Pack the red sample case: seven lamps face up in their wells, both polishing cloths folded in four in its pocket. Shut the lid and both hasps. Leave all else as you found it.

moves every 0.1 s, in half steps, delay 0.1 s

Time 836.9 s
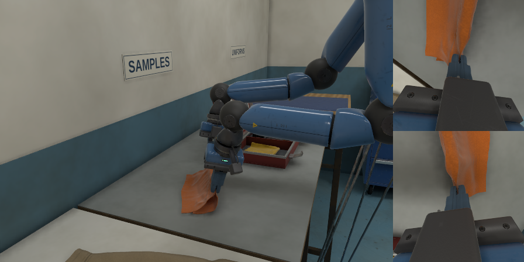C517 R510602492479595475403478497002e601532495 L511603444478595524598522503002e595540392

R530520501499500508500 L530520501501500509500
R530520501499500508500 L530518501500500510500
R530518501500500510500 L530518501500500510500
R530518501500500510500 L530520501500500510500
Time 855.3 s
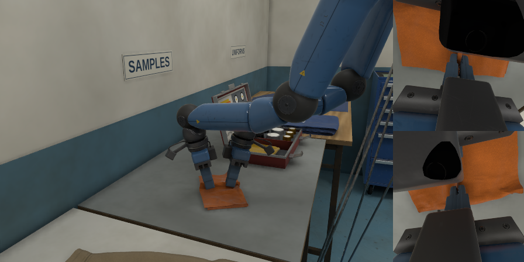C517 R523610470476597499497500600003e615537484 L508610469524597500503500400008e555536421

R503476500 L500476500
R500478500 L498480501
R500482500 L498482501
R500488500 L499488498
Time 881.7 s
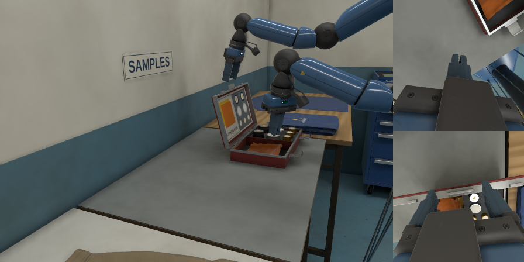C517 R535544583479597510545500589084e622501553 L561576489494598519595500531002e632540440

R508522497498500494500
R507522495498500494500
R506520498497500495500
R503514498498500497500
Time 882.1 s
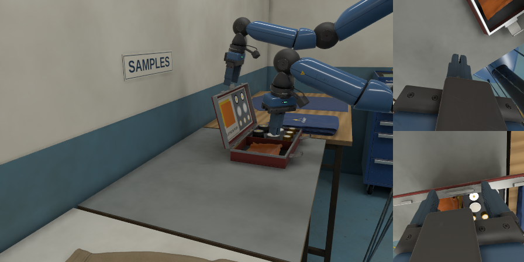C517 R536549583483598509545500589081e622500553 L561576489494598519595500531002e632540440

R503508498499500498500
R502504499
R500500500499500498474
R500498500
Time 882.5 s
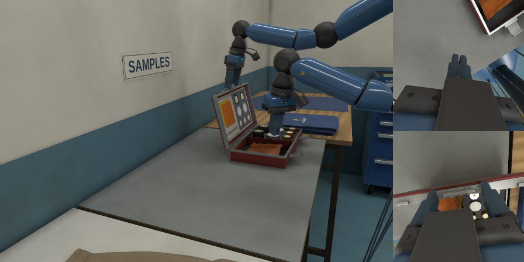C517 R537551582484598508545500589081e622499553 L561576489494598519595500531002e632540440

hold
hold
hold
hold
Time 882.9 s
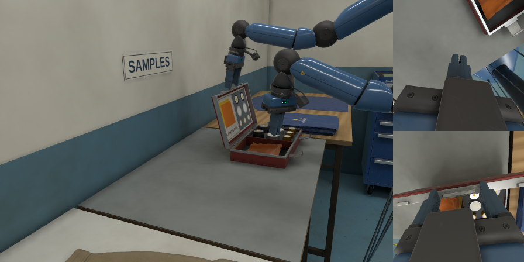C517 R537550582485599507545500589061e621499553 L561576489494598519595500531002e632540440

hold
hold
R501500502500500500494
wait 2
R506498498501500502500
R513496494502500503500
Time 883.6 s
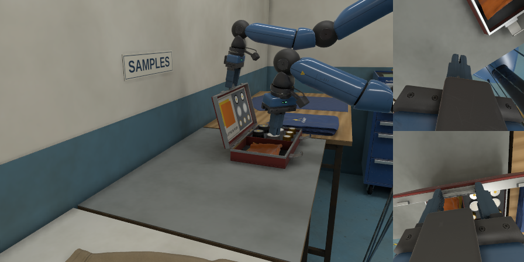C517 R537550582484598508545500589060e622500553 L561576489494598519595500531002e632540440

R522494489503500505500
R533492484505500507500
R540492481505500507500
R547492479505500507500
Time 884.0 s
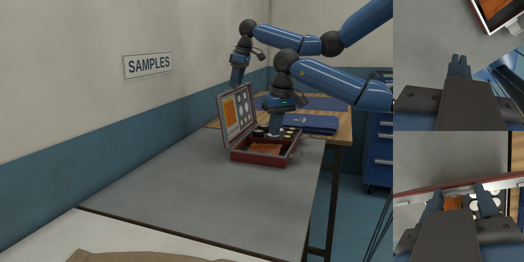C517 R543549579478597511545500589060e630511550 L561576489494598519595500531002e632540440

R547496479506500508500
R547498479506500508500
R548500478505500507500
R547502479505500507500
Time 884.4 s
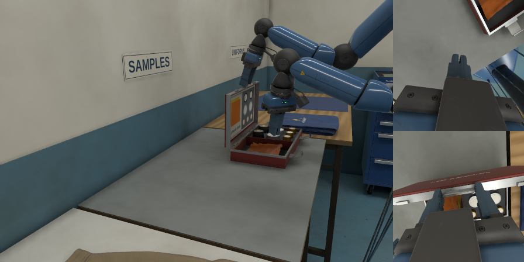C517 R553548574471595515545500589060e641523545 L561576489494598519595500531002e632540440

R547504479505500507500
R547506479506500508500
R545510480505500511500
R542512480505500511500
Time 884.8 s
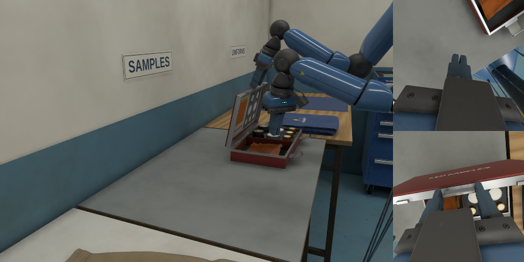C517 R563549569463591518545500589060e653531540 L561576489494598519595500531002e632540440

R542514480505500511500
R542516480505500511500
R540518481505500511500
R540520481505500511500
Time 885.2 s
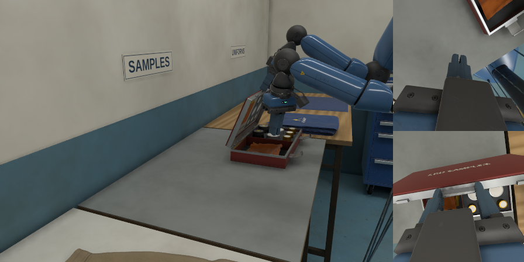C517 R572552565455586522545500589060e668537535 L561576489494598519595500531002e632540440

R539524482505500511500
R539524482505500511500
R537528483507500510500
R536528484505500511500
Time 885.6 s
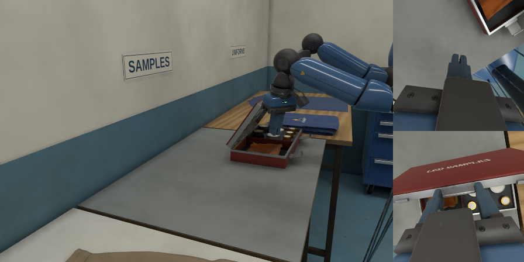C517 R580557561448581526545500589060e683541531 L561576489494598519595500531002e632540440

R536530484504500509500
R534532486504500509500
R532534487505500511500
R530536486505500511500
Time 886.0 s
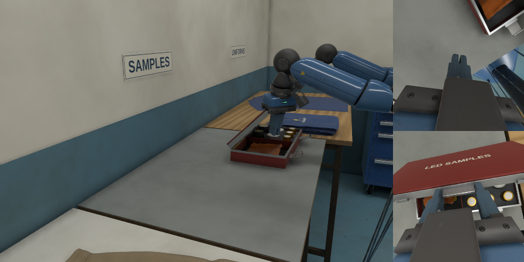C517 R587564557441575530545500589060e698542528 L561576489494598519595500531002e632540440

R528538488506500508500
R528540488506500508500
R526542489504500509500
R523542491505500511500
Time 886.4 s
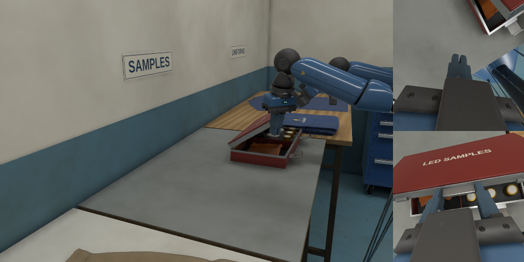C517 R594573554436569532545500589060e711540528 L561576489494598519595500531002e632540440

R521542492505500511500
R520544493506500508500
R517546493505500507500
R515548494505500507500
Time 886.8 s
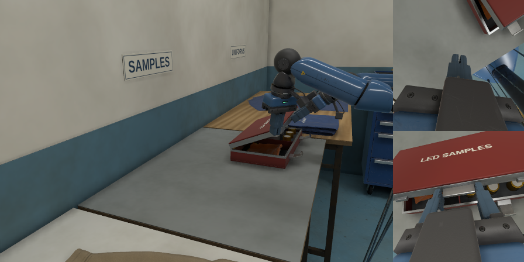C517 R598582552430563535545500589060e718539528 L561576489493598519595500531002e632540440

R514546495505500507500
R512546496503500505500
R508542497502500503500
R506536498502500503500
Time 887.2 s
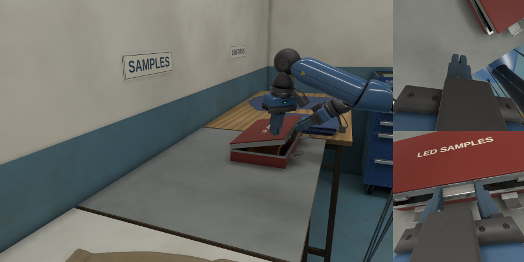C517 R601592550427558537545500589060e721538529 L561576489494598519595500531002e632540440

R503532500502500503500
R503528500502500503500
R501522502
R501518502501500502500
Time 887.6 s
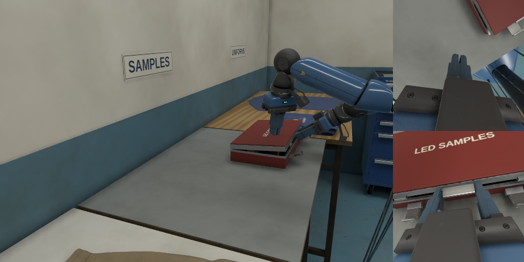C517 R602599550426555537545500589060e720538530 L561576489494598519595500531002e632540440

R500512503
R500506503
R500502503
hold
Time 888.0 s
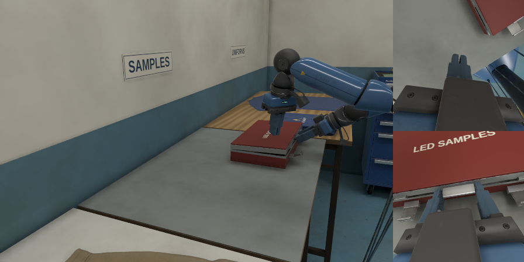C517 R602600550425555538545500589060e720538530 L561576489494598519595500531002e632540440

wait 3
R500500503
R500502503
hold
R498502504
